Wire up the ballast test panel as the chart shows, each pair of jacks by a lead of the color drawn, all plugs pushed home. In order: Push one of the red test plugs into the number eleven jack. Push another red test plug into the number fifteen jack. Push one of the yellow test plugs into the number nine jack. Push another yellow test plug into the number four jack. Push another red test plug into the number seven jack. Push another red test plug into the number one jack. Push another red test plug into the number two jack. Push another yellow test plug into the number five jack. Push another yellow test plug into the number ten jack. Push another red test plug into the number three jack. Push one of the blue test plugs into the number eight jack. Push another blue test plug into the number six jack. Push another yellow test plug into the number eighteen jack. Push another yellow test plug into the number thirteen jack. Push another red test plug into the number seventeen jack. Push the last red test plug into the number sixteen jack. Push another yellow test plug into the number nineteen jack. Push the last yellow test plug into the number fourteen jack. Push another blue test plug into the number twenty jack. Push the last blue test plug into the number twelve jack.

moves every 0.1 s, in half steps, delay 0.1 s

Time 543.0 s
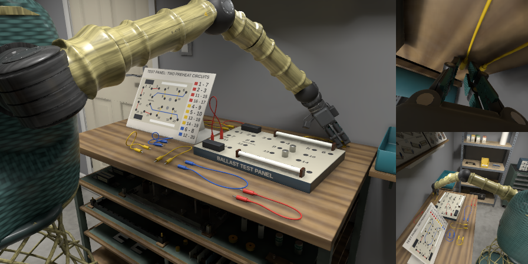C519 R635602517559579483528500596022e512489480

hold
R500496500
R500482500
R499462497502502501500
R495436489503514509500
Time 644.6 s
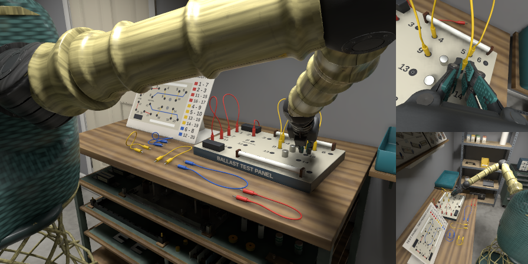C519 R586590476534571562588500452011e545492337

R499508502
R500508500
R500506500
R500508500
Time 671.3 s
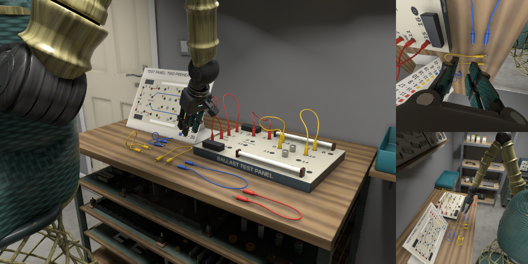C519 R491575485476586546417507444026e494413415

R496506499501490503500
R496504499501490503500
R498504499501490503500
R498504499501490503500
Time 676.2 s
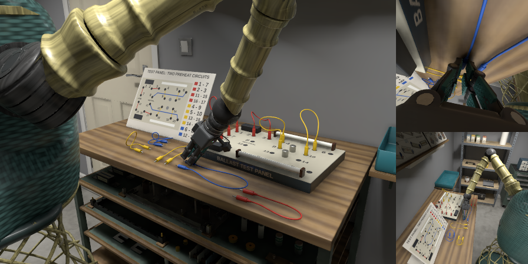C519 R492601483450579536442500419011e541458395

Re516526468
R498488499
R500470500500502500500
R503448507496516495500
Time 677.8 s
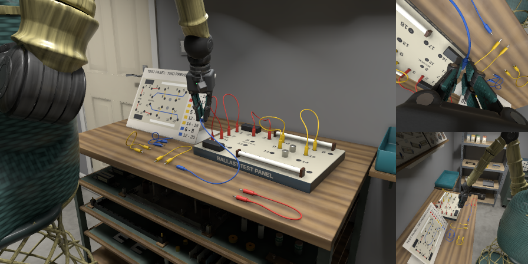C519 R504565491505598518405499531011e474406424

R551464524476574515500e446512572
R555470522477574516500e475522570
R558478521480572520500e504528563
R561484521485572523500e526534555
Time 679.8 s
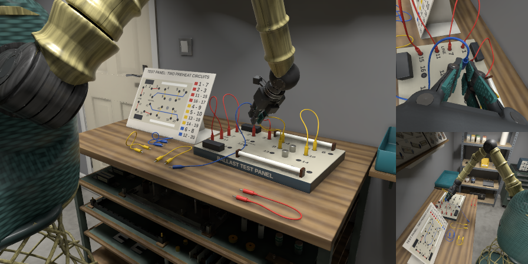C519 R551577509479572566596501529011e514432425

R497552501
R498532499
R499516502
R499506502
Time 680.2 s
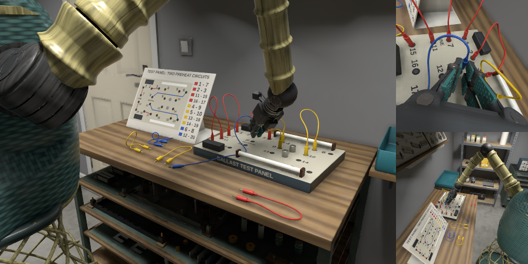C519 R552588509480572567596500528011e523441424

hold
hold
hold
hold
R498502499
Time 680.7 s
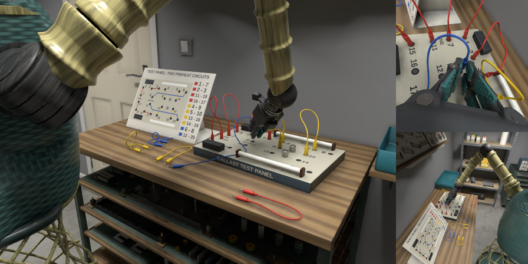C519 R551588509480572567596500528011e524442424

R497506501
R497510501497500501500
R500510500
R500510500
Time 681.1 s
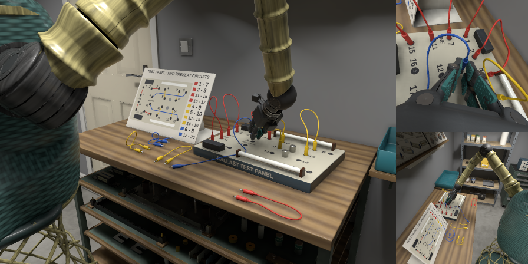C519 R551590509480573566596500529011e524443425

R499510502
R500508500
R500508500
R498506499
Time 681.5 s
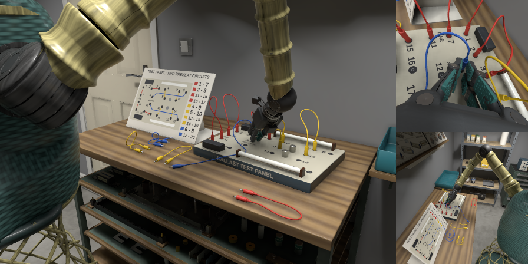C519 R551592509480573566596500529011e525444426

R498506499
hold
R500502500497500498500
R499500497484500495500
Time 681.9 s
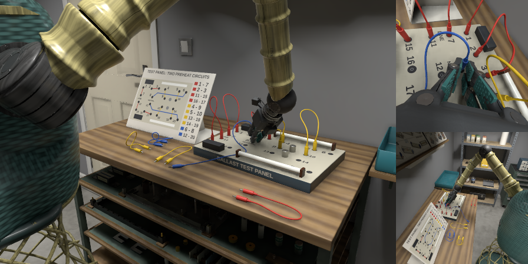C519 R551592509480573566596500529011e526445425

R499496494472500491500
R499496494466500490500
R501496496466500490500
R501496496466500490500
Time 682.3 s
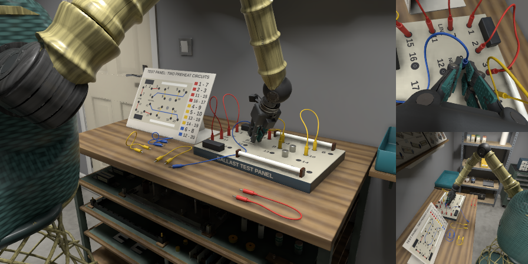C519 R551592508485585551596500529011e514439440

R501496498468500491500
R500498500478500493500
hold
hold
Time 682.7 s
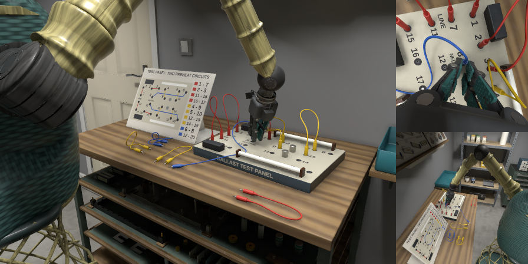C519 R552590508490593535596500529011e495438460

hold
hold
hold
R497506501
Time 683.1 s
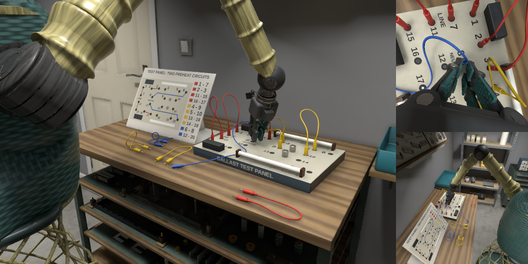C519 R552591507490593535596500529011e495438460

R497510501
R497516501499500502500
R497518501
R497522501
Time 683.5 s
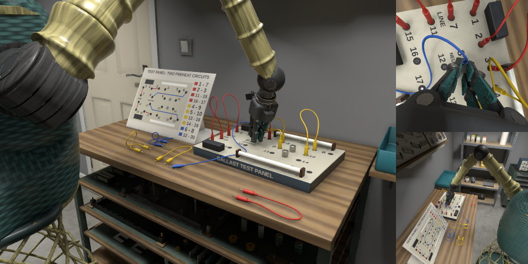C519 R552592507490593535596500529011e495438460

R497526501e501516517
hold
hold
R497514498
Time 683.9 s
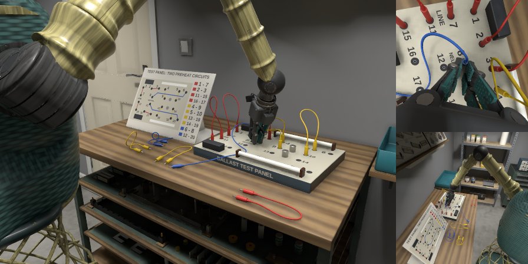C519 R552593508489593536596500529011e497439460

hold
hold
R497508498
R497502498496500499515
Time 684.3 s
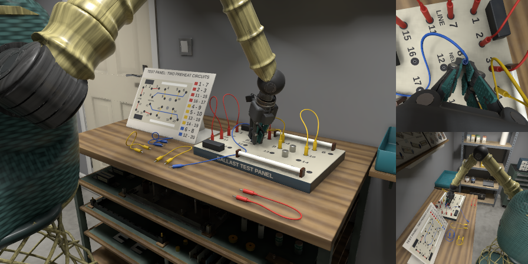C519 R552593508489593536596500529011e497439460

R497500498
hold
hold
R500496500
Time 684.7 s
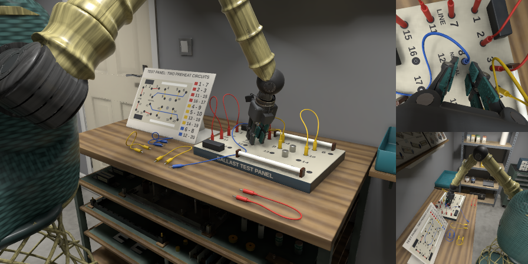C519 R551593507490593535596500529026e495439461

R502480494
R504456486
R506422476
R509398468498494499500
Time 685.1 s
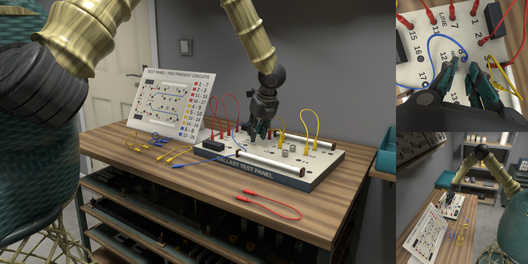C519 R552587505490593534596500529026e493436460

R511394469494470498500e448456485
R512408474488444497500e458474499
R508426484486428493500e469484504
R499442487485422490500
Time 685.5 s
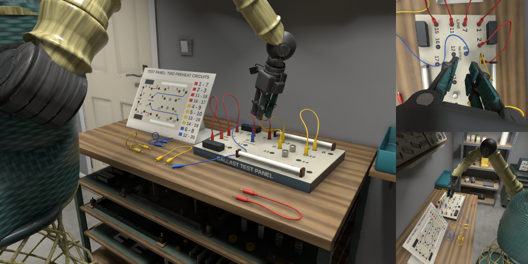C519 R555565499484595526584500554026e483427456

R484454487487422487500
R473462487488420485500
R462474489491420485500
R454484494494420484500
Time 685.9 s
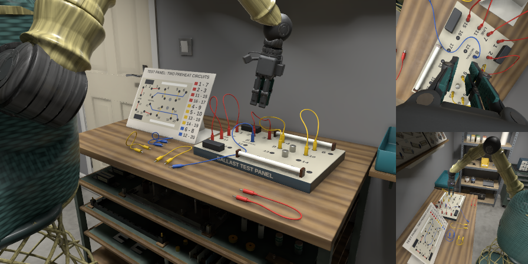C519 R551556496485599507539499592026e476422455

R448494495497420483500
R444500494497422483500
R441504495501422484500
R440506496504420483500
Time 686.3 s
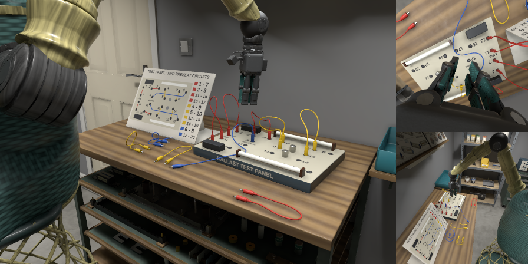C519 R539555495496600499480500598026e467416451

R439508494507422486500
R441508492509422487500
R439510491512422489500
R437512490514422490500
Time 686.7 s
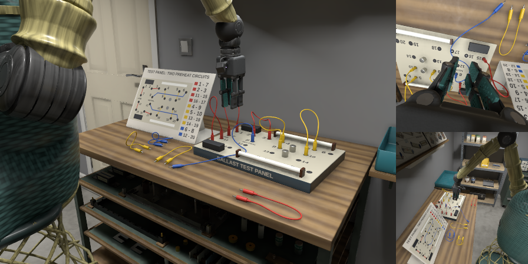C519 R526557493506600506428501569026e464409439

R437514487515422491500
R436516484516422494500
R437516483517422499500
R440518482516422501500
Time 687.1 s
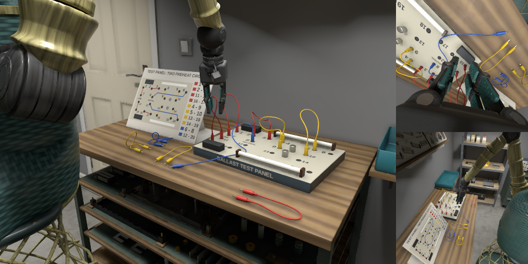C519 R512560491505598521401501516026e474405420

R442522479518422502500
R442522479516422505500e620554397
R445520478516424508500e623570404
R449522479515424510500e624586409
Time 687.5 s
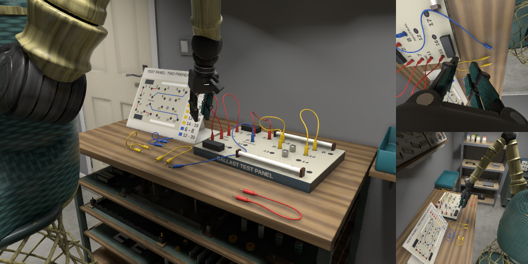C519 R499564486487594531409501458026e497412398

R450524477513424513500
R449524476510422514500
R452524475508422517500
R453526476505422518500e589606489
